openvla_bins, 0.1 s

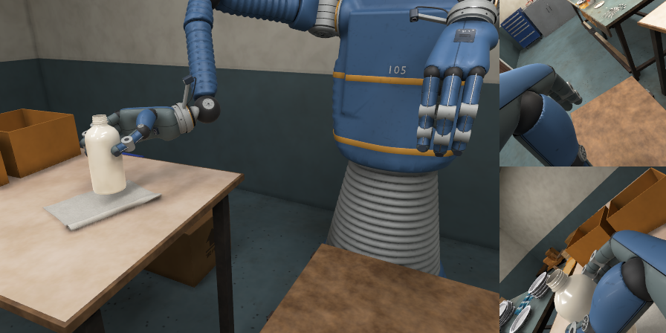R -376 -54 943, -42 57 -70, -90 -15 42, 75, tips 25 21 198, 37 122 200, 6 123 200, -22 122 193. L 389 -77 771, 2 93 37, 50 -33 80, 154, tips 26 17 196, 37 -167 198, 7 -168 200, -22 -169 194. Camera 1209, -2 -93 -37

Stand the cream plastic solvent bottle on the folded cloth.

125 133 128 128 128 128 100 128 128 128 128 128 128 128 128 128 128 128 128 128 128 128 128 128 128 255 128 128 128 128 128 128 128 128 128 128 128 128
